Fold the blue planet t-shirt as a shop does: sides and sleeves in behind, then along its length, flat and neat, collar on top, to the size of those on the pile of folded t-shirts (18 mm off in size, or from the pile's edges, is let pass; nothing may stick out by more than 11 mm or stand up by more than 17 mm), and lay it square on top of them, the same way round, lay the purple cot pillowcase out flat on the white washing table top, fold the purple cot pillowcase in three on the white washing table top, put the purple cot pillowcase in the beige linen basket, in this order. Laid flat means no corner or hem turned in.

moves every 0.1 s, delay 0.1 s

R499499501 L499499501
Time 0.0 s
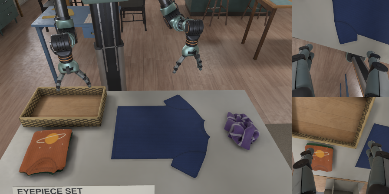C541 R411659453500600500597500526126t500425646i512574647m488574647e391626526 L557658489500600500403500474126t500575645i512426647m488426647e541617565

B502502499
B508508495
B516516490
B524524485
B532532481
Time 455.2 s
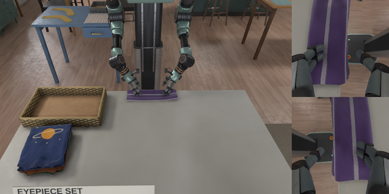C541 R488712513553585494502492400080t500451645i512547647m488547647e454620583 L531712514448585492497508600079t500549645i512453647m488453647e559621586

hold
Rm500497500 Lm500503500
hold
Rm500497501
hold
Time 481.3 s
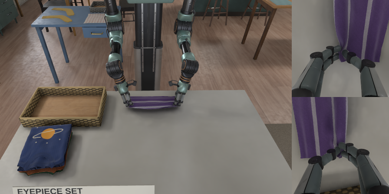C541 R477703470531594484501483401000t500492645i512504647m488508646e455627556 L544703471477596483499517599002t500513645i512494647m488492648e556627557

R500487504502500500500 L499487504502500501500
R501490504 L499489504
R501493503501500500500 L500493502
R500497502
hold
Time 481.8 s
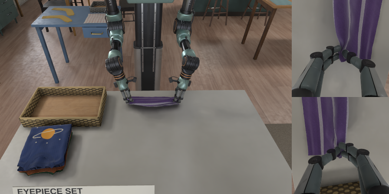C541 R477698471531594487501486401000t500492645i512504647m488508646e456626557 L543698472476596486498514599002t500513645i512494647m488492648e555626558

hold
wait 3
R500500500
hold
hold
R500499501
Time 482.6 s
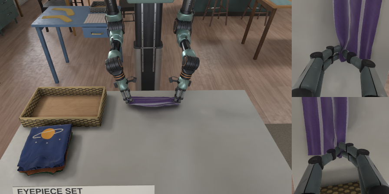C541 R477698471531594487501486401000t500492645i512504647m488508646e456626557 L543698472476596486499514599002t500513645i512494647m488492648e555626558

hold
R500498502 L500498502
R500496503 L500496503501500500500
R500493504501500500500 L500494504
R500491505 L499491504501500501500
R500490505502500500500 L499490505502501501500
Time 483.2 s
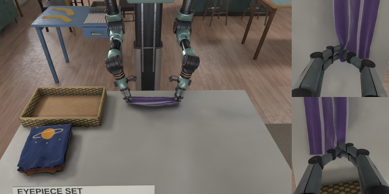C541 R477697472531594488501487401000t500492645i512504647m488508646e456626557 L543697473476596487499513599002t500513645i512494647m488492648e555626559

R500489506502500500500 L500489505502501501500
R500486505502500500500 L500487505502500501500
R500485505502500500500 L500485505502500501500
R500484504502500500500 L500483505502500501500
R500482503502500500500 L500482504502500501500
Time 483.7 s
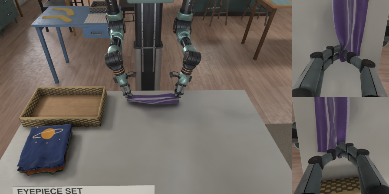C541 R477690474531595491501490400000t500492645i512504647m488508646e457626559 L543691475474596490499510600002t500513645i512495647m488492648e555626560

R499481502502500500500 L500481503502500501500
R499479501503499500500 L499479501503500501500
R499478501 L499478501503500501500
R500477500502499500500 L500477500502499502500
R500476500502499500500 L500476501502499502500
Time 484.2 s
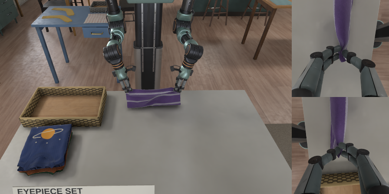C541 R477680475531595494502494400000t500492645i512504647m488508646e458626558 L543681476472596494499506600002t500513645i512495647m488493648e554626559

R500475499502499500500 L500475501502499501500
R500475499502499500500 L499475500502499501500
R499475499503499500500 L499475500502499501500
R499475498 L499475500502500501500
R500477497502500500500 L500477500502500501500
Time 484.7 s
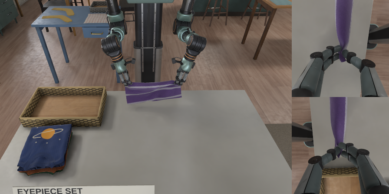C541 R476668474531595499503498400000t500492645i512504647m488508646e459626554 L543668476470595497497502600002t500513645i512495647m488493648e554626556

R500479498 L500479500
R500480498501499500500 L500481501501499501500
R500486499501499500500 L499485501
R500492500 L500492501501500500500
hold
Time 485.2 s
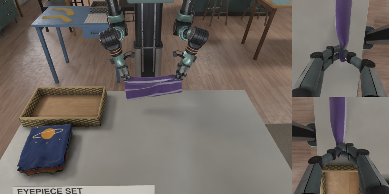C541 R476659473531595501504500400000t500492645i512504647m488508646e460626549 L542659475469595498496501600002t500513645i512495647m488493648e554626552

hold
hold
hold
hold
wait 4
R500496501498500499500 L500495501498500501500
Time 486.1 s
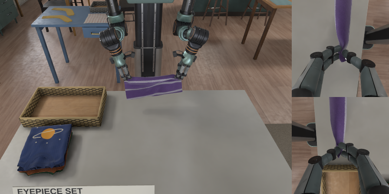C541 R476659473531595501504500400000t500492645i512504647m488508646e460626548 L543659475469595499496500600002t500513645i512495647m488493648e554626552

R500492500496500498500 L500492501495500501500
R499488500493500498500 L500489500493500501500
R499486500492500498500 L500487500492500502500
R500486501492500498500 L500486500492500502500
R500487500492500497500 L500487501492500502500
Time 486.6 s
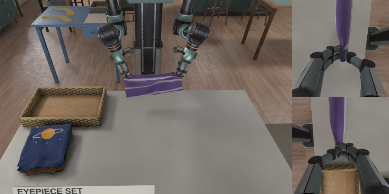C541 R476654472533594492504490401000t500492645i512504647m488508646e459626551 L543654475467594490496510599002t500513645i512495647m488493648e554626555

R501488500493499497500 L500488500493500502500
R500490500494499498500 L500490500494500501500
Rm500492497 L500493500496500501500
hold
R500499501 L500499501
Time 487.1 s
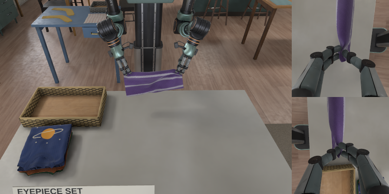C541 R476650472537592484504481402000t500492645i512504647m488508646e458626555 L543650474465592480496519598002t500513645i512495647m488493648e555626559

hold
hold
hold
hold
hold
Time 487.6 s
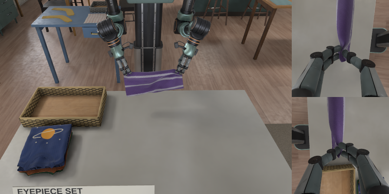C541 R476650472537592484504481402000t500492645i512504647m488508646e458626555 L543650474465591481496519598002t500513645i512495647m488493648e556626559

B500498500
B499493500
R499499501 B498485499
B496476499
B495466499
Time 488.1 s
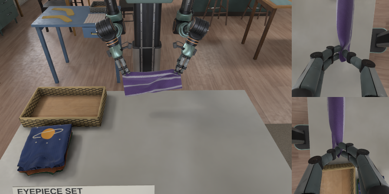C541 R474650472536592484504481402000t500492645i512504647m488508646e456626555 L540650474464591481496519598002t500513645i512495647m488493648e553626559

B493457499
B493451498
B491445498
B491440498
B490434498
